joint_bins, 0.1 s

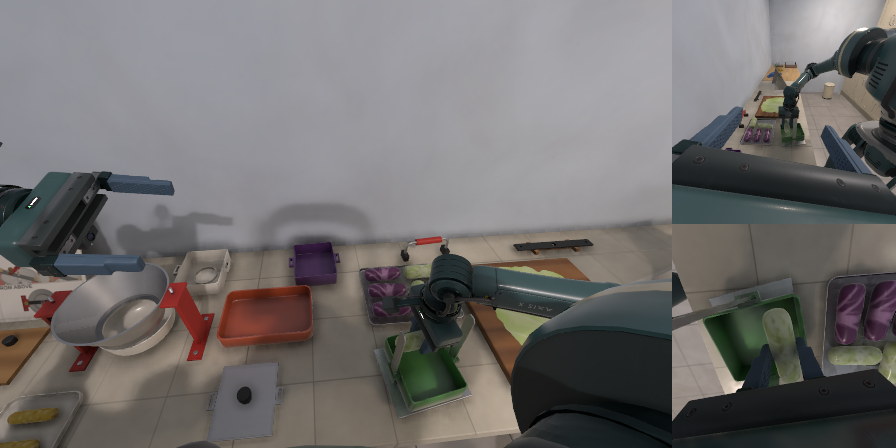R joints -1 69 -26 127 -127 80 -35, 307 -325 83, 8 -1 -100, 98 -19 8, 33. L joints 51 28 -27 88 -56 86 -69, 451 60 418, -30 -94 -15, -92 33 -22, 110. Torso joints 446. Base. Head -25 38. Camera 107 -37 626, 71 -33 -62, -42 -91 0

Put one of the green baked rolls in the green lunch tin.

127 127 127 126 126 126 127 76 128 128 128 128 128 128 128 255 128 128 128 128 128 128
